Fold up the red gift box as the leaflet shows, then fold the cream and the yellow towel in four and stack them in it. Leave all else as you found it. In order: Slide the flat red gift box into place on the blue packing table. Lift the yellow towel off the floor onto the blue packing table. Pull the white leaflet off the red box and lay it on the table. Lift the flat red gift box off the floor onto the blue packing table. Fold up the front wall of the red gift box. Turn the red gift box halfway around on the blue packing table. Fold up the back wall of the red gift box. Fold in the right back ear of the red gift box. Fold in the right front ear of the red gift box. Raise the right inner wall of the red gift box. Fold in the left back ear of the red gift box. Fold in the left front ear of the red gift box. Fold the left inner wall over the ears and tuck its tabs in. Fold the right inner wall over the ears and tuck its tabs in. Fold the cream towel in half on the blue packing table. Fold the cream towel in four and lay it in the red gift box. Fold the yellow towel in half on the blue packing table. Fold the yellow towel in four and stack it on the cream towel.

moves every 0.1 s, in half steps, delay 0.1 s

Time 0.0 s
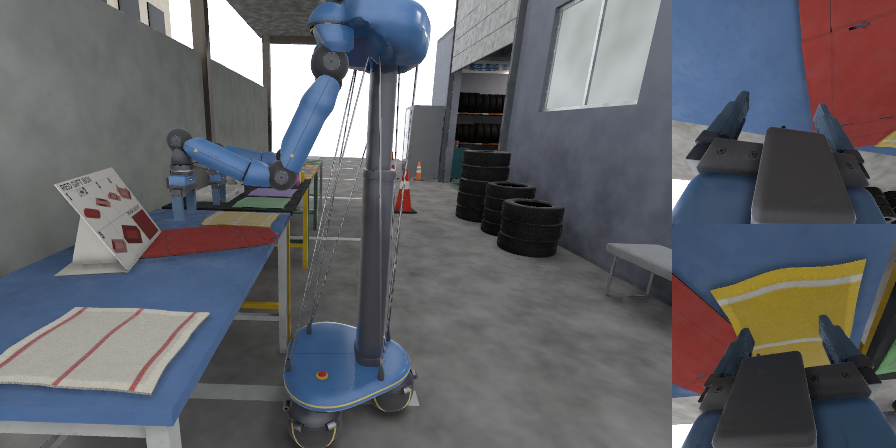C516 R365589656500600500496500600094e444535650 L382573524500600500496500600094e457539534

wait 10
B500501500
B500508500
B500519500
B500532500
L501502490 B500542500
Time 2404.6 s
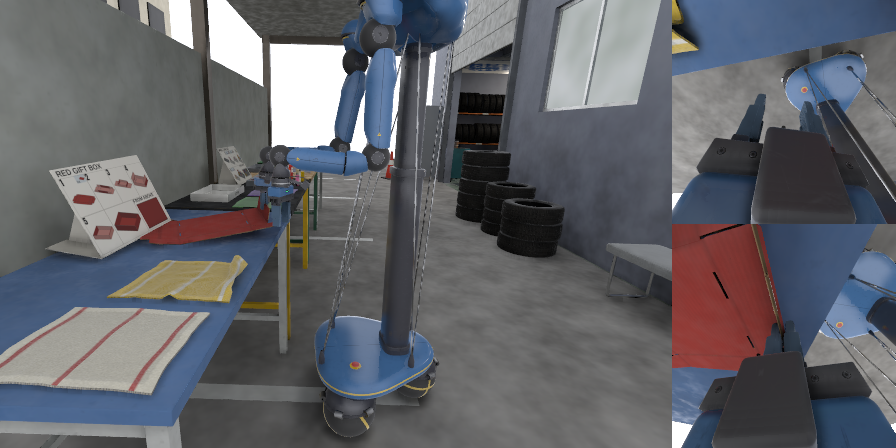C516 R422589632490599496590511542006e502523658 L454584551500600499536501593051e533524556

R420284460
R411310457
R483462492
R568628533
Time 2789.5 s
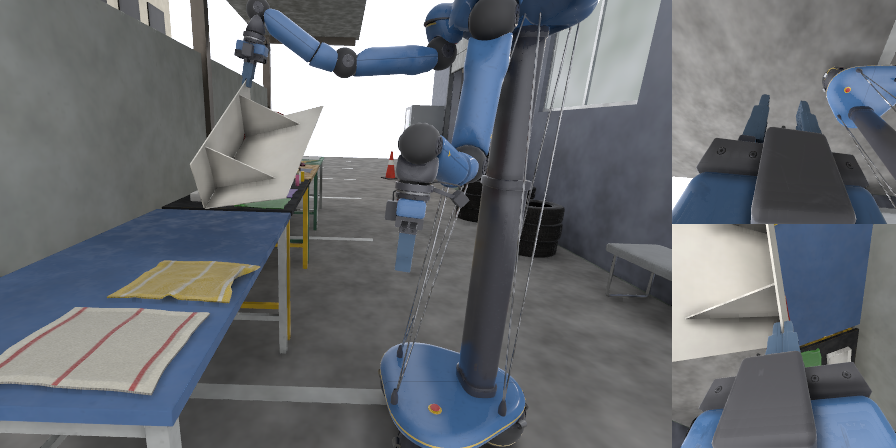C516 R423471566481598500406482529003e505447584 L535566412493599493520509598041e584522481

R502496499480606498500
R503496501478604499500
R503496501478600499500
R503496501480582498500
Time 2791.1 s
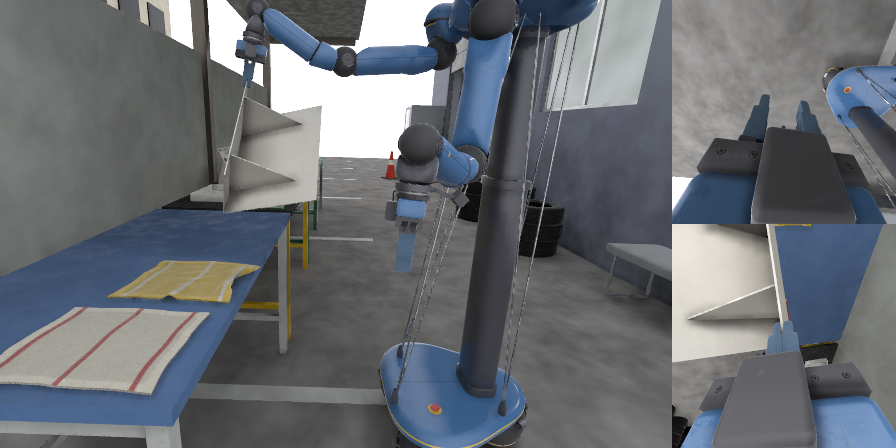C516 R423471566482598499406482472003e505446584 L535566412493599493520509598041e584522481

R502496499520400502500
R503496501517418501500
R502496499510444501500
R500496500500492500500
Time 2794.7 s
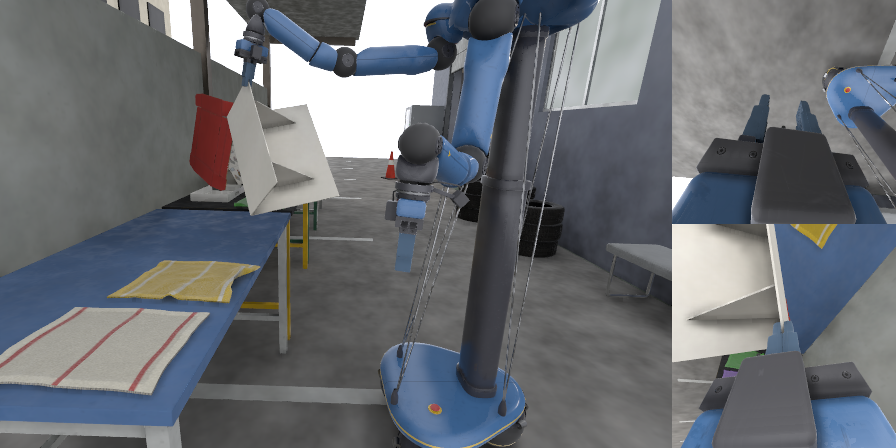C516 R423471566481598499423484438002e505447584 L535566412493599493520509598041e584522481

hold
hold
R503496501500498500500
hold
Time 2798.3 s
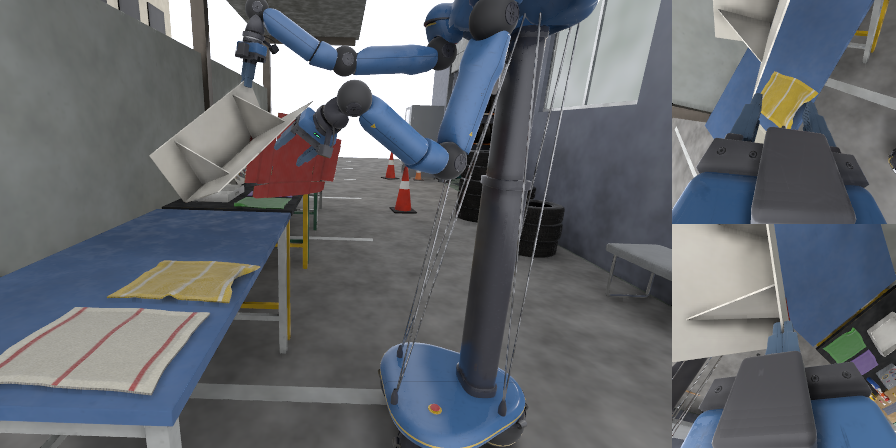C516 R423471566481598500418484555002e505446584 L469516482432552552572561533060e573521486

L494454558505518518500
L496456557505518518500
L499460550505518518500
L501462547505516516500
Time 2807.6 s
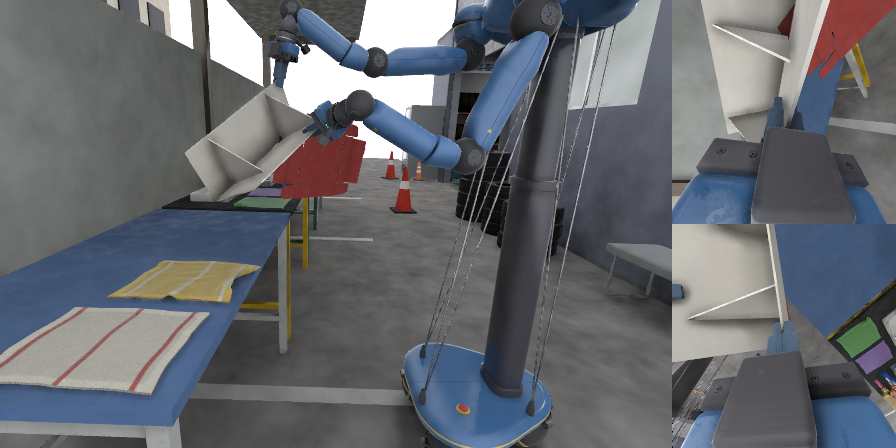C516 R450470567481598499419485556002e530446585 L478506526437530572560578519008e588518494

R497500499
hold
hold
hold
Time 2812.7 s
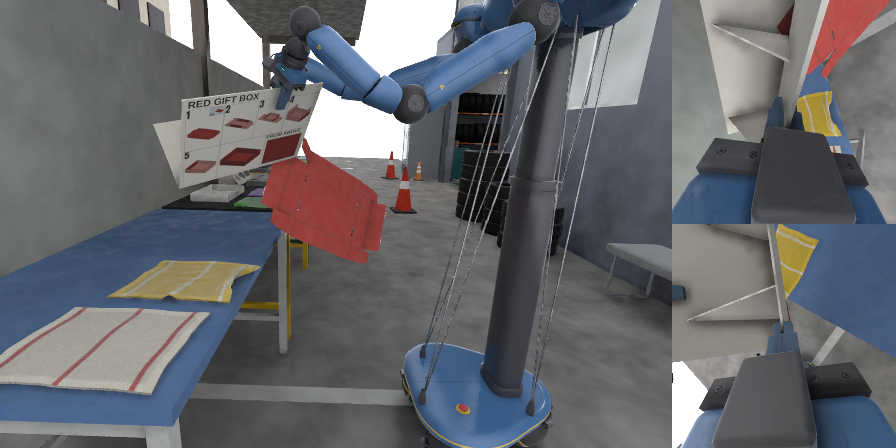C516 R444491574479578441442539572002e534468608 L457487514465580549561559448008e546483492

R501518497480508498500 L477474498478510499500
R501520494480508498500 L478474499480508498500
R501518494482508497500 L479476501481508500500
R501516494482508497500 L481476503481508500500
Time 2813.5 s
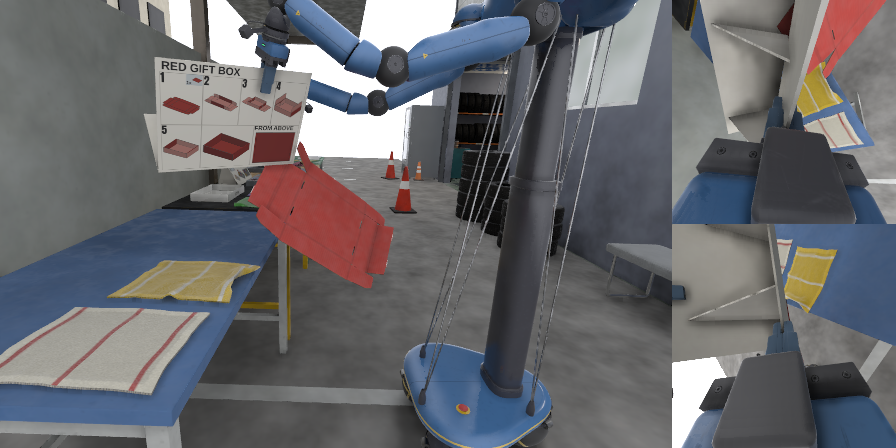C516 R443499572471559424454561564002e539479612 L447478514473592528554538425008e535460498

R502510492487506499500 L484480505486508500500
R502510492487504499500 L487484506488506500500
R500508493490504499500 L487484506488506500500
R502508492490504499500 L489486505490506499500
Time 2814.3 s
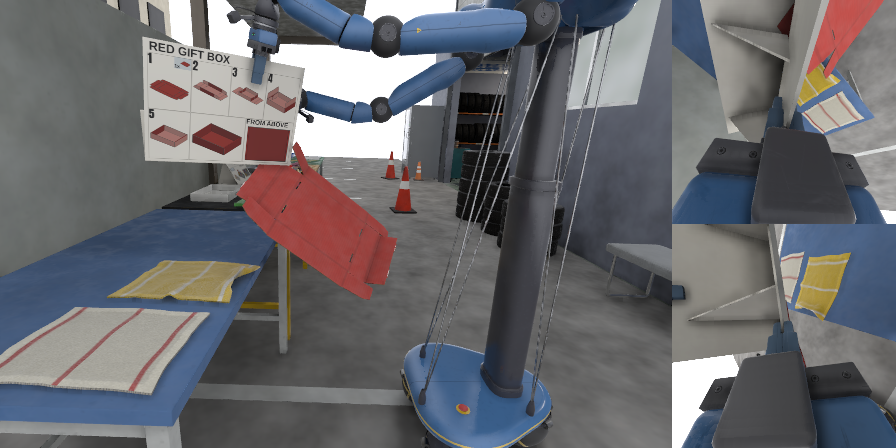C516 R443503569466546418460572557002e542484612 L442473516476596514548524416008e531443504

L499494503498502501500
L498494504498502501500
R503498498500500500500 L499496503
hold
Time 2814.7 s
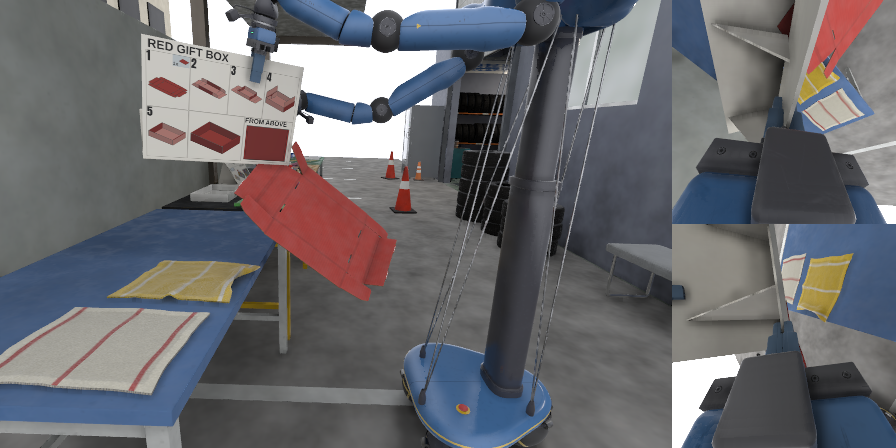C516 R442503569466545418460573556002e542484612 L441472516476596513548523415008e531441504

R503498498500498500500
hold
hold
hold
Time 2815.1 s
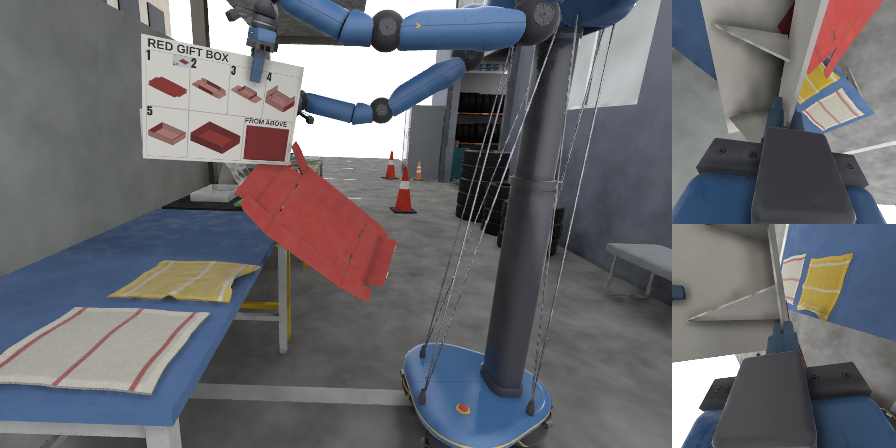C516 R443503569466545418460573556002e542484612 L441472516476596513548523415008e531441504

hold
hold
R503500498500498500537
hold
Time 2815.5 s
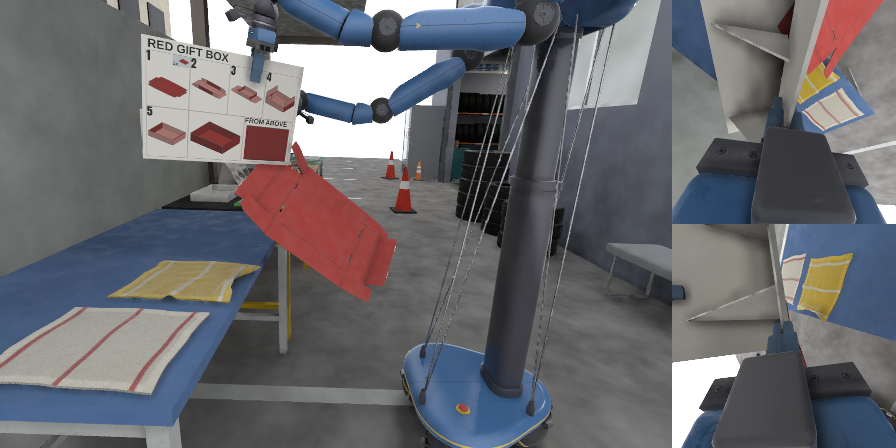C516 R442503569466545417460573556002e542484612 L441472516476596513548523415008e531441504

hold
hold
hold
hold
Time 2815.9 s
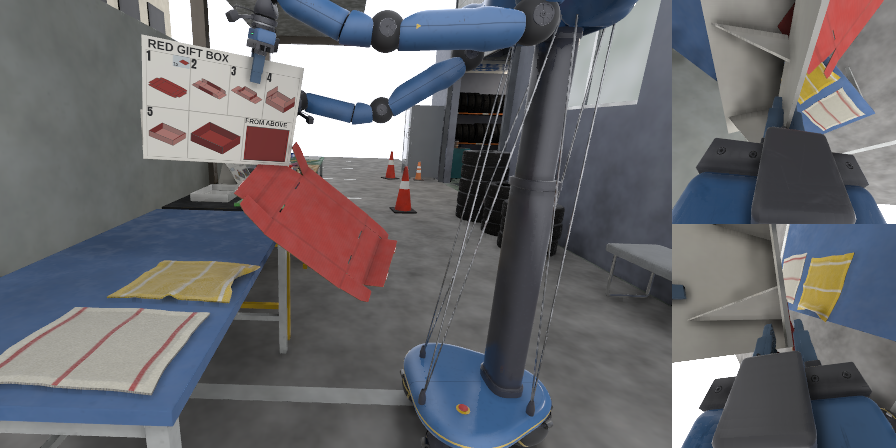C516 R443503569466545417460573556040e542484612 L441472516476596513547523415008e531441504

hold
hold
hold
hold
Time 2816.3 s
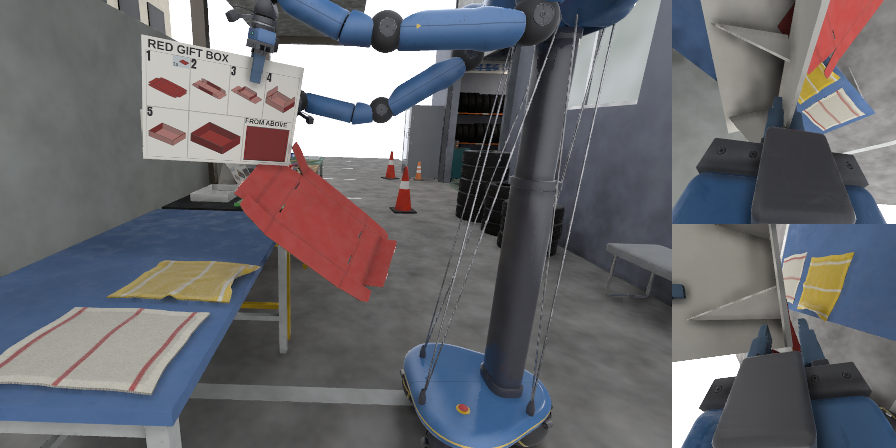C516 R443504569466545417460573556039e542484612 L441472516476596513547523415008e531441504

hold
hold
hold
hold
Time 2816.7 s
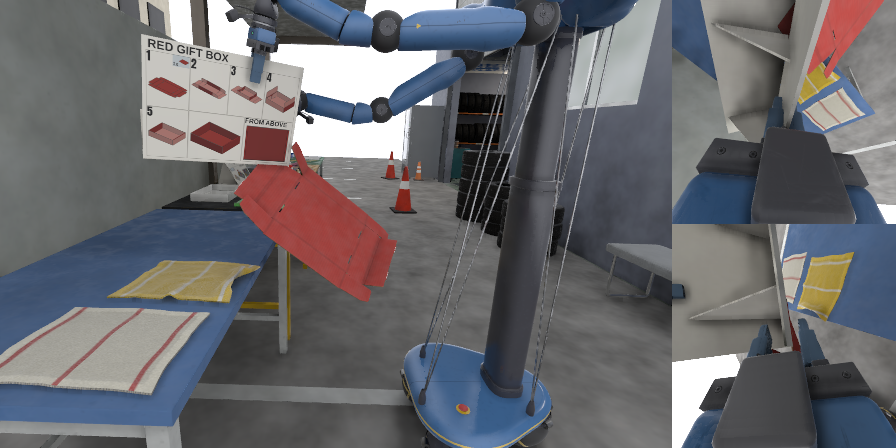C516 R443504569466545417460573556039e542484612 L441472516476596513547523415008e531441504

R504494507
R510488520
R516482533
R520476542
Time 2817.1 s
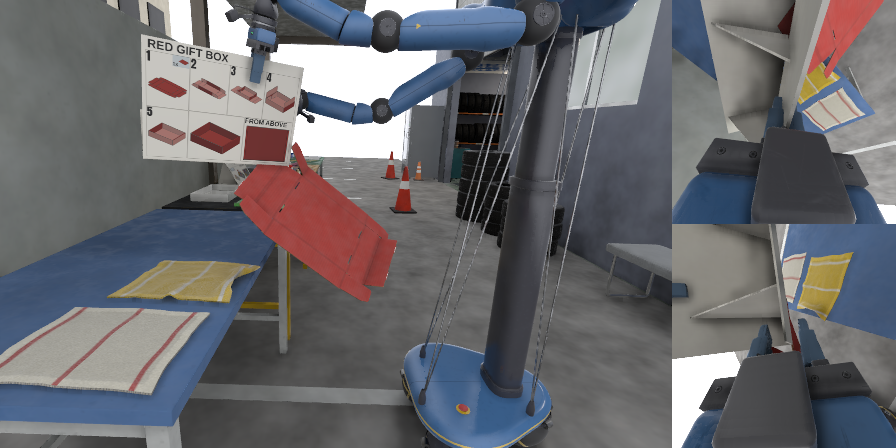C516 R444502573466545417460573556039e543485614 L441472516476596513548523415008e531441504

R520472547
R522472550
R520482547503502501500
R512502542504504500500
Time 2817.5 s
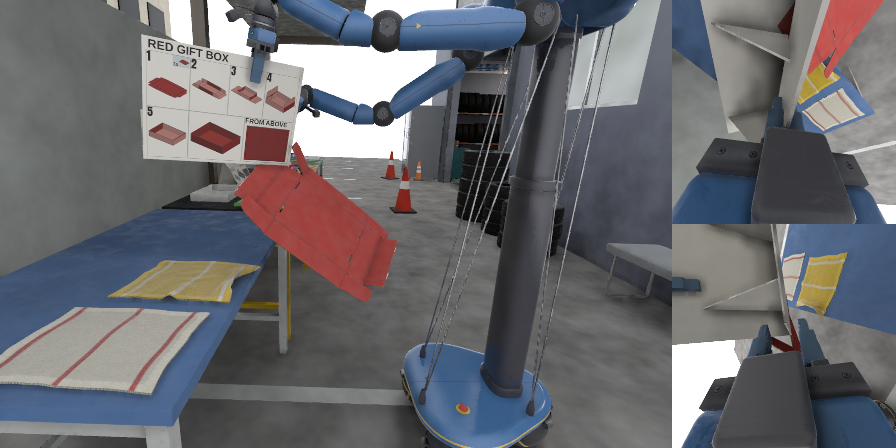C516 R448497583466546418460572557039e546488619 L441472516476596513547523415008e531441504

R506518539508506497500
R505528542511508498500
R507532545511508498500
R508534550511508498500
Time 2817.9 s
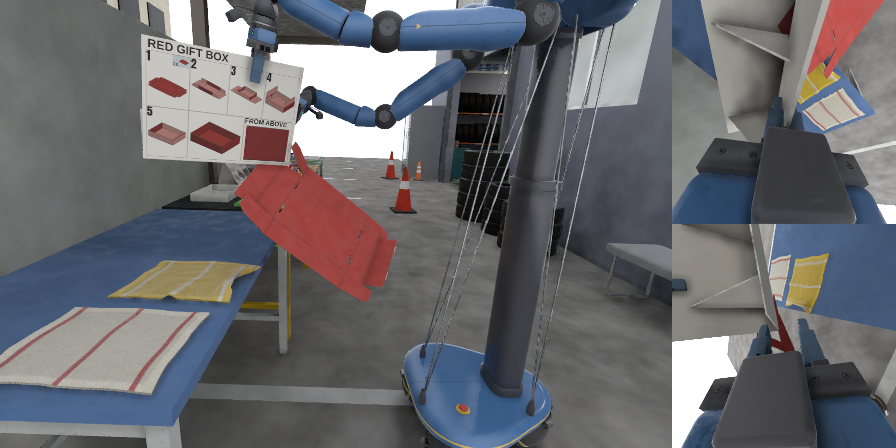C516 R450502592462552423465569564039e548490622 L441472516476596513548523415008e531441504

R509534556512510497500
R513536558514510496500
R515538564514510496500
R518540566514510496500
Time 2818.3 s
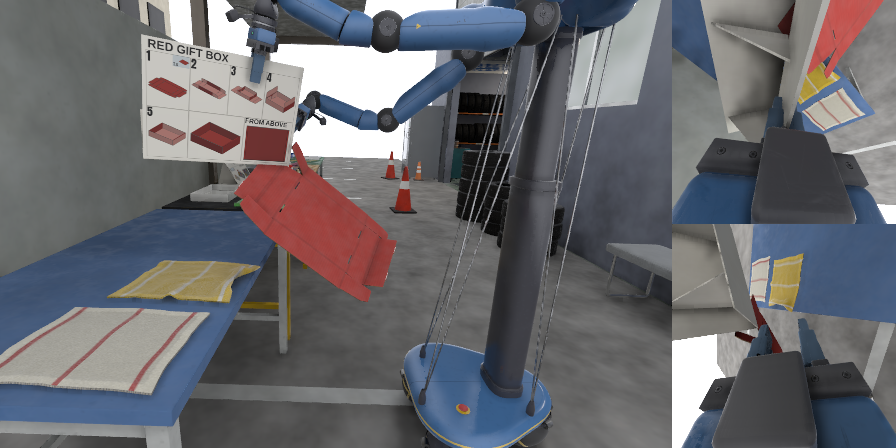C516 R452511606458560432472563572039e552493625 L441472516476596513547523415008e531441504

R521542570516512495500 L502494499500498500500
R522542572517514494500 L503492493500492500500
R525542574517514494500 L505488492503486501500
R531542575516512492500 L505488492503484501500
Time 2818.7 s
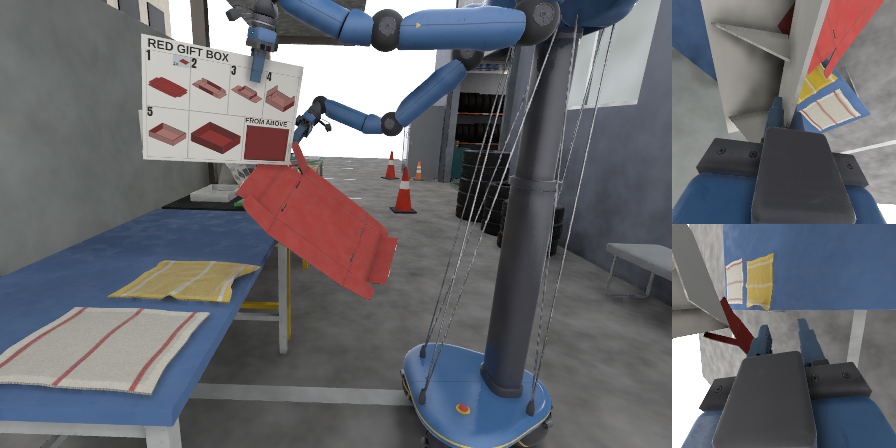C516 R456520622455570444482554582039e557497629 L441471515476596512553523418008e531441504

R535542577516514492500 L506488494502484499500
R538542578516514492500 L507486496502482499500
R541542580518514491500 L505486497503482501500
R544540581518514491500 L506488494502480499500
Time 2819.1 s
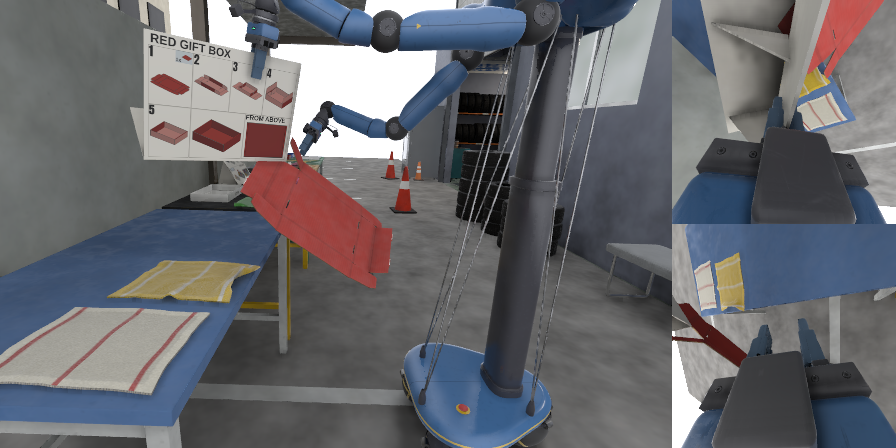C516 R465530639455579458494544590039e562501632 L442469514476597510564523427008e531441504

R548540579517514489500 L506484494502478499500
R551538577517514489500 L507482493503478501500
R554536575517516489500 L506484494503478501500
R557534571517516489500 L507486493503476501500
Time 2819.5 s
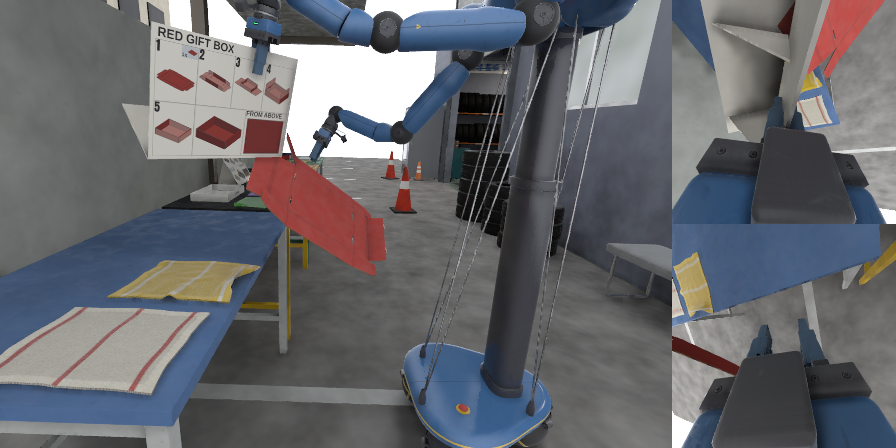C516 R474538654457586472506534594039e567504634 L443467513476597508575524438008e531441504

R558534570516514488500 L508484495503474501500
R560530569514514489500 L507486493503474501500
R560528564514514489500 L507484493504474500500
R562526560514514489500 L508484495504472500500
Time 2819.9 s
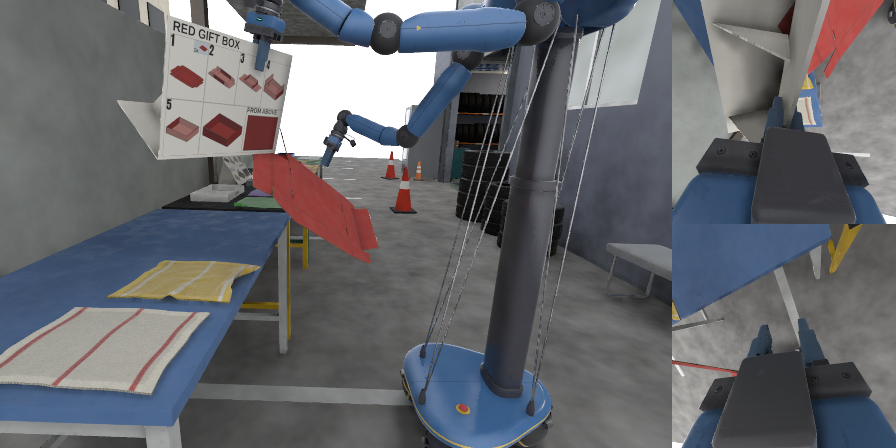C516 R488546671463592488520521596039e575509635 L445464511476597505587524457008e531442504

R562524557513514487500 L506484494503472501500
R561520551511512488500 L506486494503472501500
R560518547511512488500 L508486495504470500500
R558516544510512489500 L508486495506470501500
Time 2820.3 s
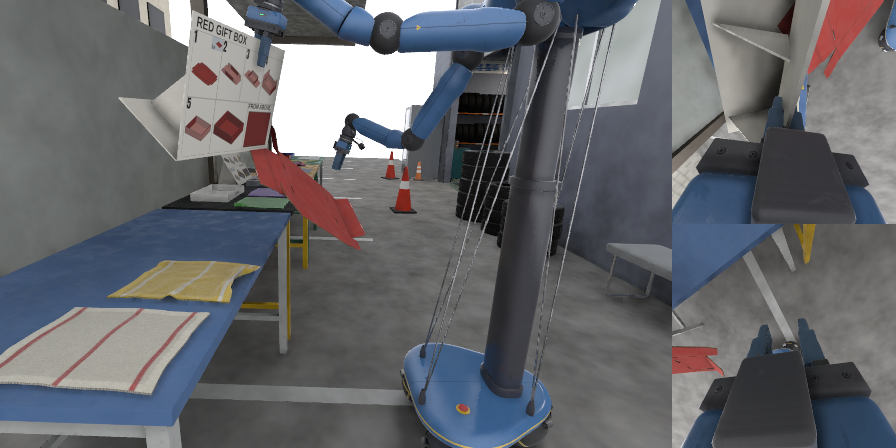C516 R502551683471596500531509595039e581512635 L446462510476597502595524480008e531442504

R556516540510512489500 L506486494504470502500
R554514537510510489500 L507490496506470501500
R552512533508510490500 L506490498506470501500
R549510528507510493500 L504490495506470501500
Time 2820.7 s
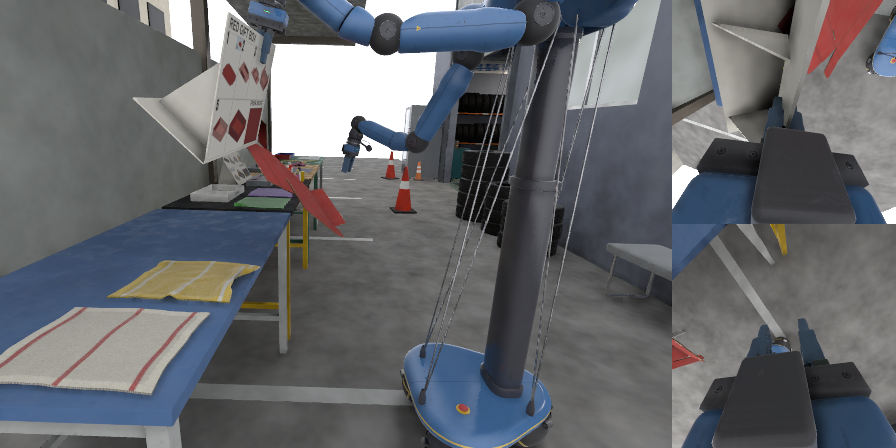C516 R514554691479597508539501592039e585514635 L447460509475597500597525504008e531443505

R545508526507508493500 L503490498506470501500
R542508521506506491500 L504494500507470500500
R531504516503506493500 L503496501507472500500
R515500509 L502496499507472500500
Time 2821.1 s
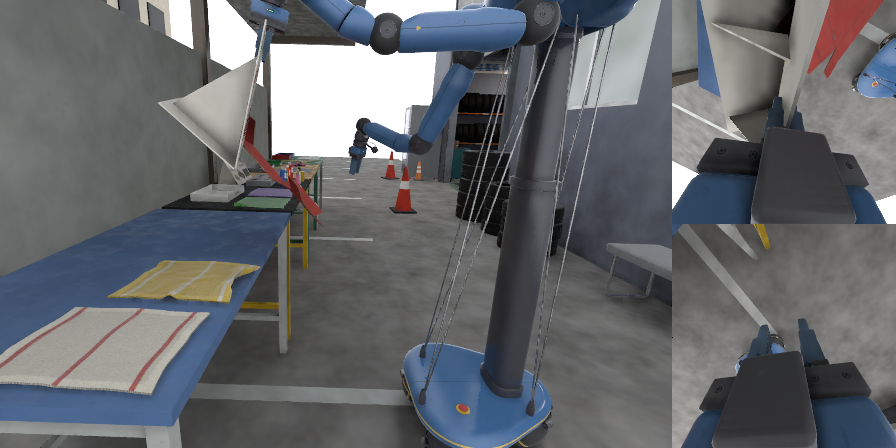C516 R522556696485598513544495590039e588515635 L448460508476597499593523528008e531442505

R504500502502500499500 L502496499507472503500
L502496499507472503500
L502498499506474501500
L502496499506474501500
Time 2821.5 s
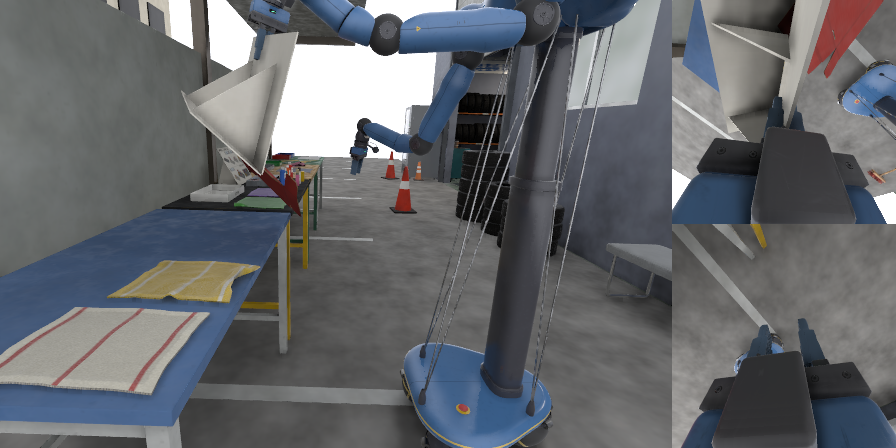C516 R523556696485598514544494590039e588515634 L447460508475597499584522549008e531442505

L501496502507474500500
L501496502507476500500
L503496501506478501500
L503496501506478501500
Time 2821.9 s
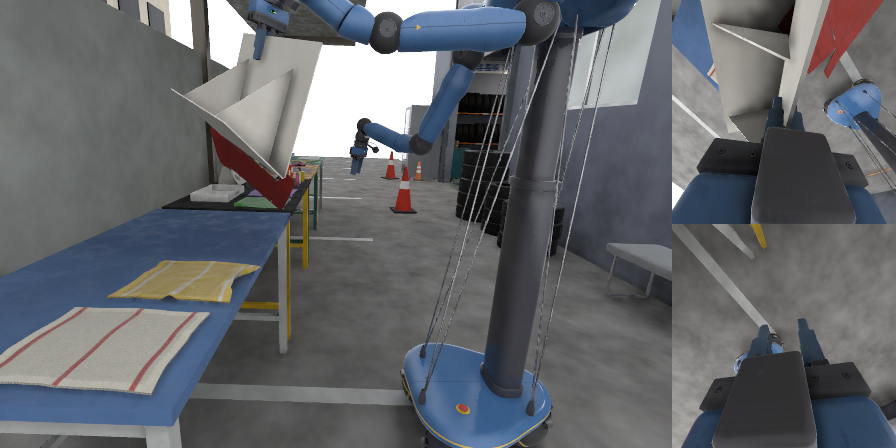C516 R523556696485598514544494590039e588515634 L447460508476597499573519566008e531442505

L502496499506478501500
L502496499506480501500
L503496501506480501500
L503496501504482502500
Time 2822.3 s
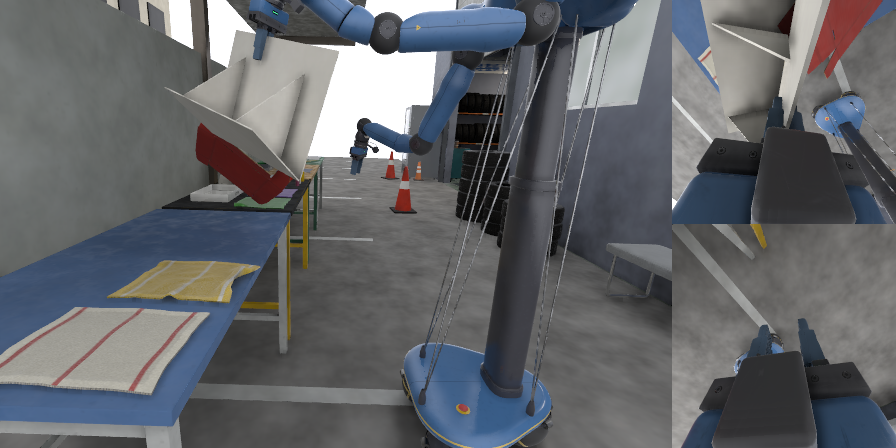C516 R523556696485598514544494590039e588515634 L447460508476597499563516576008e531442505

L500496500504482502500
L501496502506484501500
L502494499506486501500
L502496499503486501500
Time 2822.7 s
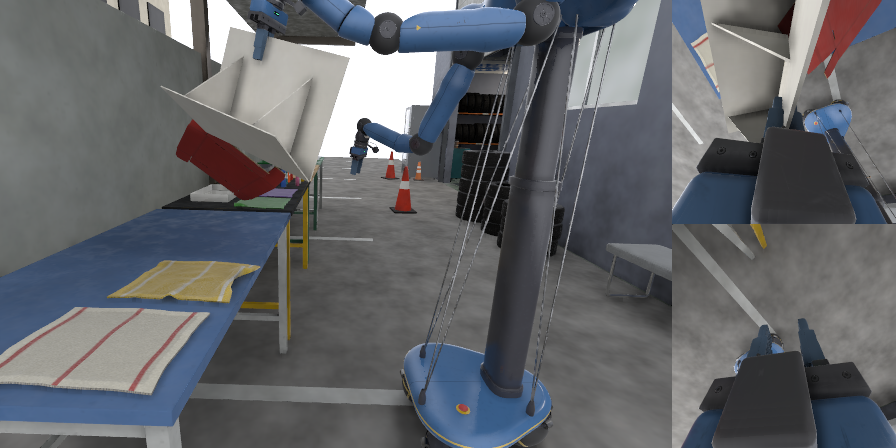C516 R523556696485598514544494590039e588515634 L447459508476597500550513585008e531442504

L502496499501490502500
L503496501501496502500
hold
hold
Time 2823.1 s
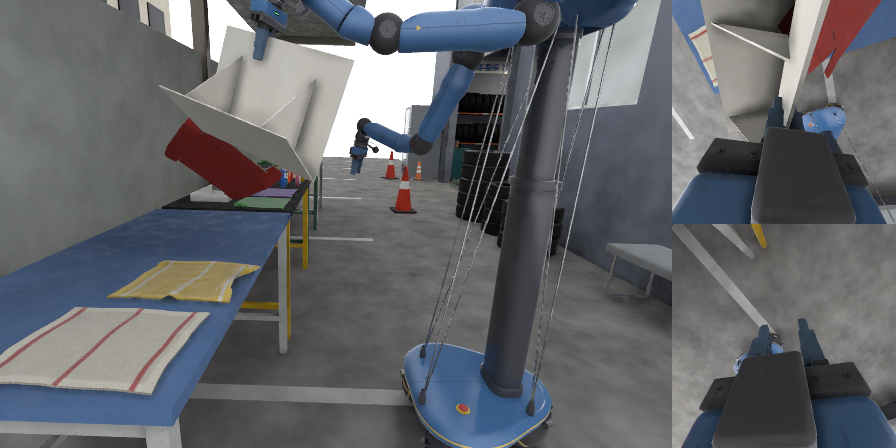C516 R523556696485598514544494590039e588515634 L447460508476597499546512588008e531442505

hold
hold
hold
L501496502
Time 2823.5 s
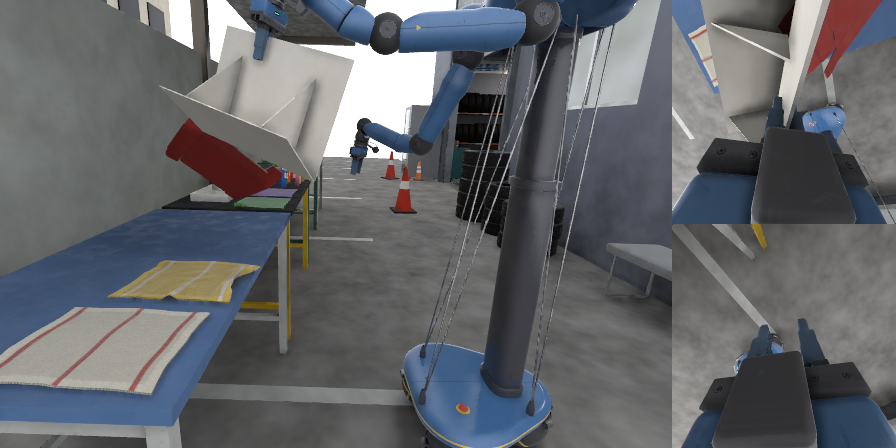C516 R523556696485598514544494590039e588515634 L447460508476597499546512588008e531442505

hold
L501494502
hold
hold
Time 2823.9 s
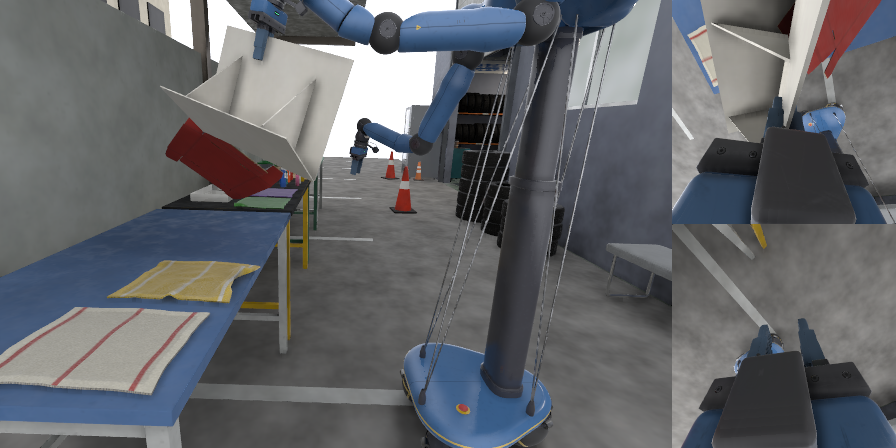C516 R523556696485598514544494590039e588515634 L447459508476597499546512588008e531442505

hold
hold
hold
hold
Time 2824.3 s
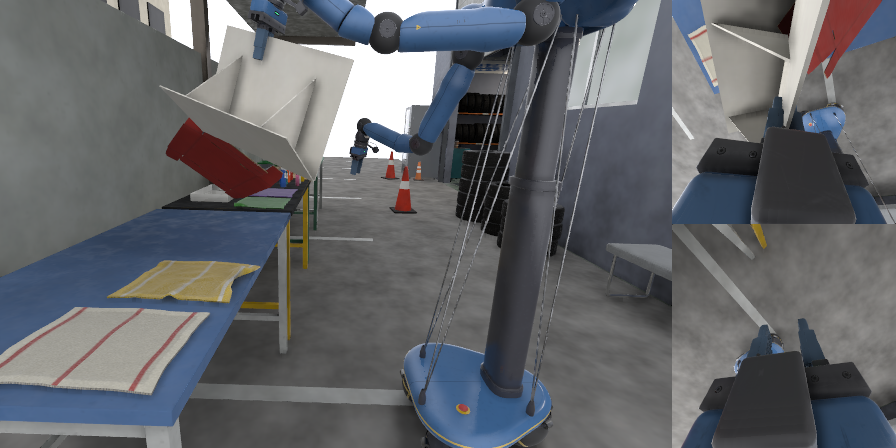C516 R523556696485598514544494590039e588515634 L447459508476597499546512588008e531442505

hold
hold
hold
L500496500511454502500
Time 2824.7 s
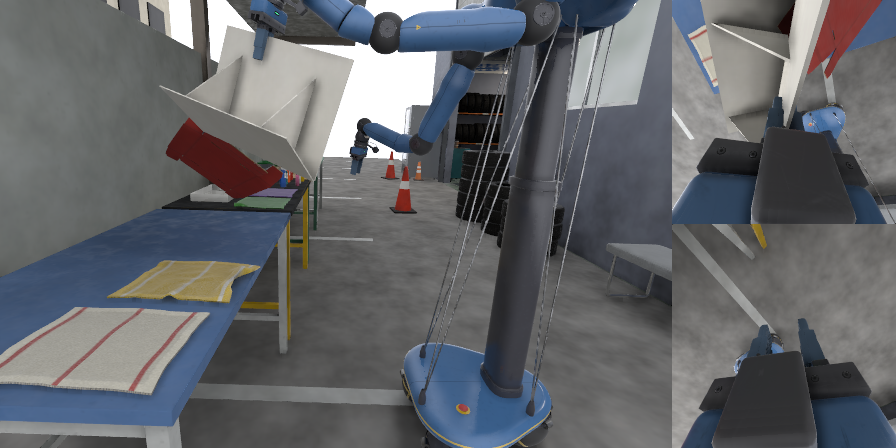C516 R523556696485598514544494590039e588515634 L447459508476597499546512588008e531442505

L501496502524408504500
L502496499527394505500
L503498501526398500500
L503496501526400500500
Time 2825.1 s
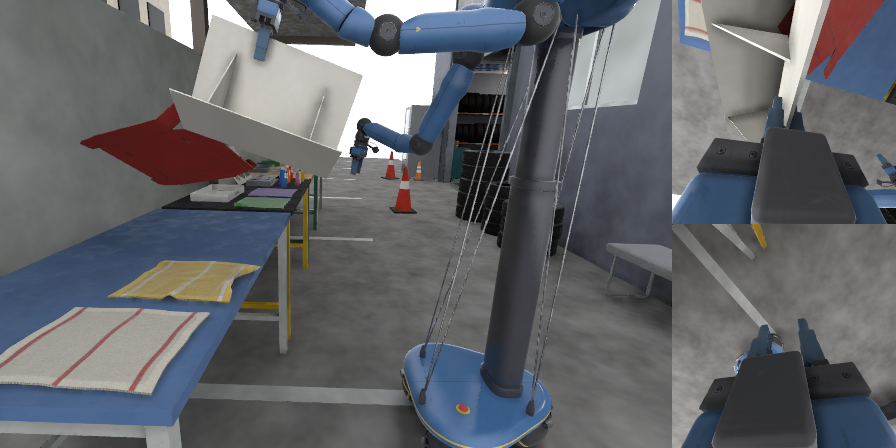C516 R523556696485598514544494590039e588515634 L447460508475597499472494596008e531442505

L503494501526400500500
L502496499527398502500
L502496499527398502500
L503496501527398502500
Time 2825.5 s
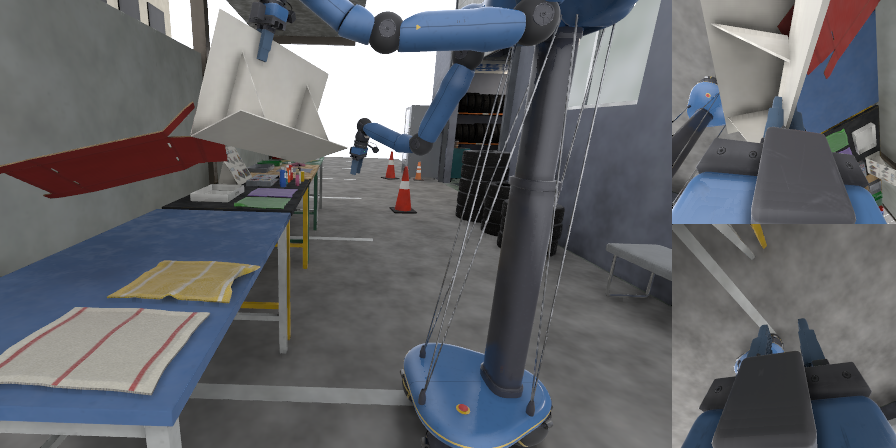C516 R523556696485598514544494590039e588515634 L447459508476597499413479544008e531442505

L503496501527398502500
L501496502527398502500
L500496500523414502500
L502496499504488502500
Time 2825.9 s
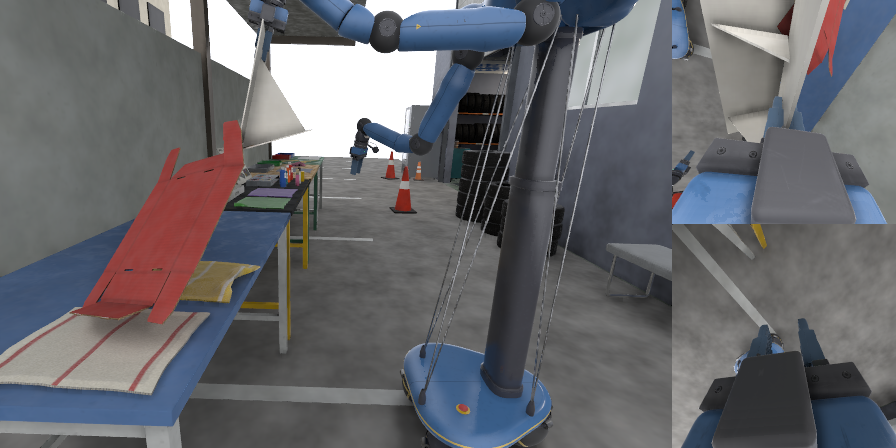C516 R523556696485598514544494590039e588515634 L447459509476597500408477468008e531441505

L502496499483566503500
L501496502475600502500
L503496501472600501500
L503496501472600501500
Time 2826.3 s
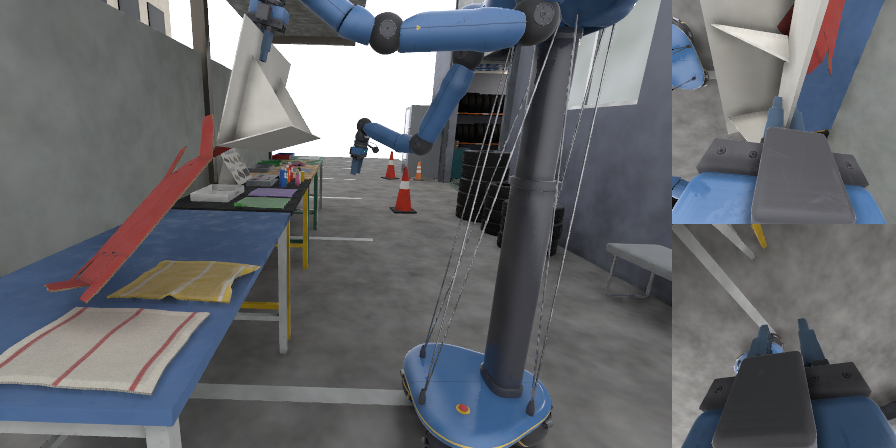C516 R523556696485598514544494590039e588515634 L447459509475597500406476524008e531442505

L503496501474602500500
L502496499473604498500
L502496499472602501500
L502496499472602501500
